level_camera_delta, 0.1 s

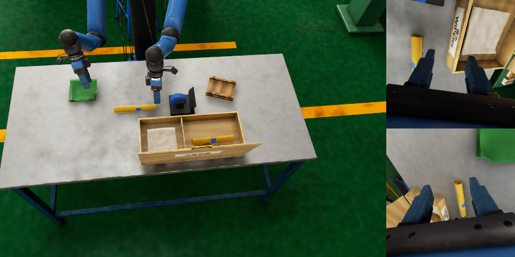R -406 1303 937, 27 84 -47, -11 51 85, 60. L -74 1300 872, 4 94 -35, 11 -35 -93, 51. Base. Camera 2312, 7 88 48, 100 -8 0

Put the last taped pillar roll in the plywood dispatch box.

L460511511508501500500 B500500500
